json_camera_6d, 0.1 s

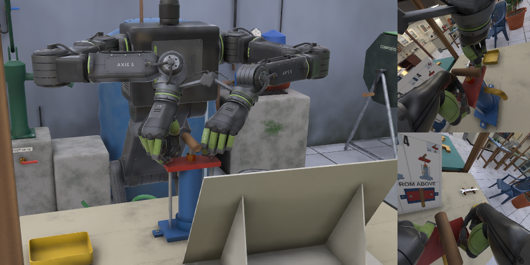R -67 68 1197, 17 92 35, -50 39 -77, 2, tips 18 34 105, 19 59 107, 6 44 71, -10 40 63, -21 39 57. L 28 60 1225, -21 95 24, 47 -11 87, 2, tips 17 -34 105, 19 -59 107, 7 -44 72, -10 -40 64, -21 -39 58. Base. Camera 612, 1 -95 -30
{"right": {"position": [-0.067, 0.068, 1.197], "rotation": [0.846, 0.043, -0.532, -0.505, 0.388, -0.771], "gripper": 0.002, "thumb": [0.018, 0.034, 0.105], "index": [0.019, 0.059, 0.107], "middle": [0.006, 0.044, 0.071], "ring": [-0.010, 0.040, 0.063], "little": [-0.021, 0.039, 0.057]}, "left": {"position": [0.028, 0.060, 1.225], "rotation": [-0.854, -0.298, 0.426, 0.474, -0.111, 0.873], "gripper": 0.002, "thumb": [0.017, -0.034, 0.105], "index": [0.019, -0.059, 0.107], "middle": [0.007, -0.044, 0.072], "ring": [-0.010, -0.040, 0.064], "little": [-0.021, -0.039, 0.058]}, "base": [0.000, 0.000, 0.000]}

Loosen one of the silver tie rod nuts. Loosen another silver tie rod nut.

{"right": {"position": [-0.067, 0.069, 1.196], "rotation": [0.982, -0.140, -0.128, -0.068, 0.369, -0.927], "gripper": 0.000, "thumb": [0.018, 0.041, 0.103], "index": [0.020, 0.050, 0.103], "middle": [0.006, 0.044, 0.069], "ring": [-0.010, 0.040, 0.061], "little": [-0.020, 0.039, 0.054]}, "left": {"position": [0.028, 0.059, 1.226], "rotation": [-0.907, -0.281, 0.313, 0.364, -0.153, 0.918], "gripper": 0.000, "thumb": [0.018, -0.041, 0.102], "index": [0.020, -0.051, 0.103], "middle": [0.007, -0.044, 0.069], "ring": [-0.010, -0.040, 0.062], "little": [-0.020, -0.039, 0.055]}, "base": [0.000, 0.000, 0.000]}
